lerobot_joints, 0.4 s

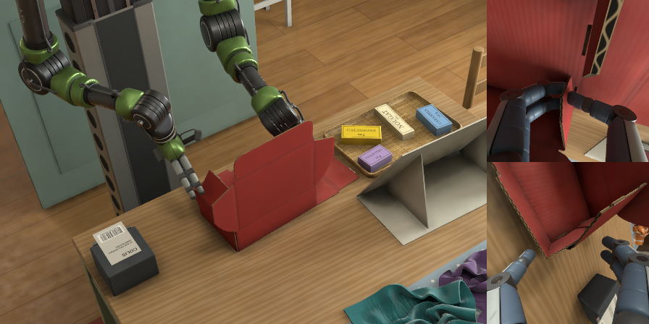R joints -23 -15 110 13 -89 35, 417 -73 87, 64 7 -77, 74 -31 59, 102, tips 0 -60 146, 12 59 147, -12 59 147. L joints -11 9 77 -30 -86 -70, 533 165 26, 17 -19 -97, -4 98 -20, 0, tips 0 6 126, 12 -9 130, -12 -6 129. Torso joints 753. Base. Camera 1532 -592 1293, -63 38 -68, 57 82 -7
{"right_j1.pos": -23.3, "right_j2.pos": -15.4, "right_j3.pos": 110.3, "right_j4.pos": 13.1, "right_j5.pos": -89.0, "right_j6.pos": 35.3, "right_grip.pos": 80, "right_thumb_x.pos": 0.0, "right_thumb_y.pos": -60.0, "right_thumb_z.pos": 145.6, "right_index_x.pos": 11.5, "right_index_y.pos": 58.7, "right_index_z.pos": 146.7, "right_middle_x.pos": -11.5, "right_middle_y.pos": 58.5, "right_middle_z.pos": 146.9, "left_j1.pos": -10.9, "left_j2.pos": 9.1, "left_j3.pos": 76.9, "left_j4.pos": -29.5, "left_j5.pos": -86.2, "left_j6.pos": -70.5, "left_grip.pos": 0, "left_thumb_x.pos": 0.0, "left_thumb_y.pos": 6.0, "left_thumb_z.pos": 126.2, "left_index_x.pos": 11.5, "left_index_y.pos": -8.9, "left_index_z.pos": 130.4, "left_middle_x.pos": -11.5, "left_middle_y.pos": -6.3, "left_middle_z.pos": 128.5, "t1.pos": 753.0, "forward.pos": 0.0, "left.pos": 0.0, "turn_left.pos": 0.0}

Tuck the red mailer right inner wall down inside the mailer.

{"right_j1.pos": -26.3, "right_j2.pos": -17.4, "right_j3.pos": 109.4, "right_j4.pos": 9.5, "right_j5.pos": -79.0, "right_j6.pos": 41.3, "right_grip.pos": 78, "right_thumb_x.pos": 0.0, "right_thumb_y.pos": -58.0, "right_thumb_z.pos": 145.6, "right_index_x.pos": 11.5, "right_index_y.pos": 56.7, "right_index_z.pos": 146.7, "right_middle_x.pos": -11.5, "right_middle_y.pos": 57.5, "right_middle_z.pos": 146.9, "left_j1.pos": -11.0, "left_j2.pos": 9.2, "left_j3.pos": 75.6, "left_j4.pos": -29.4, "left_j5.pos": -85.4, "left_j6.pos": -70.4, "left_grip.pos": 0, "left_thumb_x.pos": 0.0, "left_thumb_y.pos": -10.9, "left_thumb_z.pos": 113.4, "left_index_x.pos": 11.5, "left_index_y.pos": 8.3, "left_index_z.pos": 120.0, "left_middle_x.pos": -11.5, "left_middle_y.pos": 7.7, "left_middle_z.pos": 120.7, "t1.pos": 752.5, "forward.pos": 0.0, "left.pos": 0.1, "turn_left.pos": 0.0}
